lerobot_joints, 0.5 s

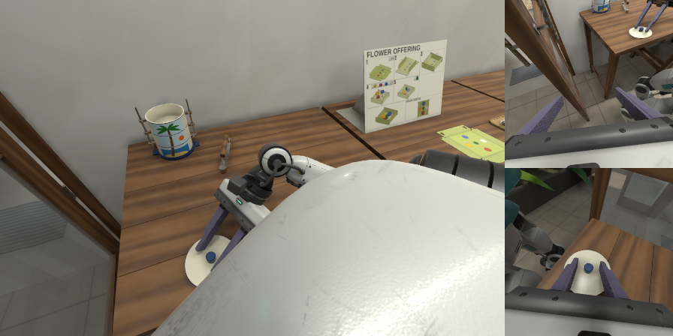R joints -11 44 -1 133 -100 79 -48, 312 -143 833, 11 70 -71, 99 -16 0, 52. L joints -40 29 67 134 -81 95 -48, 262 370 914, 50 -50 -71, -71 -71 0, 128. Torso joints 327. Base. Head -50 45. Camera 122 -62 1298, 45 -54 -71, -77 -64 0
{"right_j1.pos": -11.0, "right_j2.pos": 44.1, "right_j3.pos": -0.7, "right_j4.pos": 132.8, "right_j5.pos": -100.1, "right_j6.pos": 78.9, "right_j7.pos": -47.9, "right_grip.pos": 41, "left_j1.pos": -39.6, "left_j2.pos": 29.3, "left_j3.pos": 67.0, "left_j4.pos": 133.9, "left_j5.pos": -81.1, "left_j6.pos": 95.3, "left_j7.pos": -48.3, "left_grip.pos": 100, "t1.pos": 326.9, "forward.pos": 0.0, "left.pos": 0.0, "turn_left.pos": 0.0, "pan.pos": -50.2, "tilt.pos": 45.4}

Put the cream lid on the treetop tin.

{"right_j1.pos": -11.4, "right_j2.pos": 44.0, "right_j3.pos": -0.5, "right_j4.pos": 133.1, "right_j5.pos": -100.5, "right_j6.pos": 78.6, "right_j7.pos": -47.6, "right_grip.pos": 8, "left_j1.pos": -39.6, "left_j2.pos": 29.2, "left_j3.pos": 67.0, "left_j4.pos": 133.9, "left_j5.pos": -81.0, "left_j6.pos": 95.3, "left_j7.pos": -48.3, "left_grip.pos": 100, "t1.pos": 326.9, "forward.pos": 0.0, "left.pos": 0.0, "turn_left.pos": 0.0, "pan.pos": -50.1, "tilt.pos": 45.4}
